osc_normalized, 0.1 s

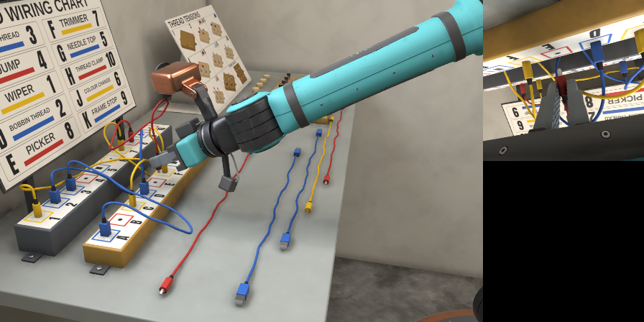R 758 102 85, 88 -11 -47, 12 99 -2, 11. Base. Camera 359 843 455, 28 -87 -41, -95 -31 0

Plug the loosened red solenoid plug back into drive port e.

[0.005, -0.001, -0.025, 0.000, 0.000, 0.000, 1.00, 0.000, 0.000, 0.000]
